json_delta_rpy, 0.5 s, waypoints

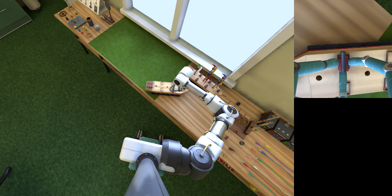R 576 -123 100, 1 11 -99, 44 89 10, 17, tips 0 -15 199, 14 8 199, -12 7 198. Base. Camera 33 4 1195, 35 8 -93, 21 -98 0

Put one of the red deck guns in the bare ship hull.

{"arm": {"position": {"x": 1.4, "y": 2.3, "z": -3.5}, "rotation": {"roll": -6.5, "pitch": 3.2, "yaw": -0.2}, "grip": 0.02, "thumb": {"thumb_x": 0.0, "thumb_y": 3.9, "thumb_z": -1.5}, "index": {"index_x": -5.1, "index_y": -6.3, "index_z": -2.1}, "middle": {"middle_x": 1.7, "middle_y": -0.8, "middle_z": -0.6}}, "base": {"forward": -0.1, "left": 0.0, "turn_left": 0.0}}
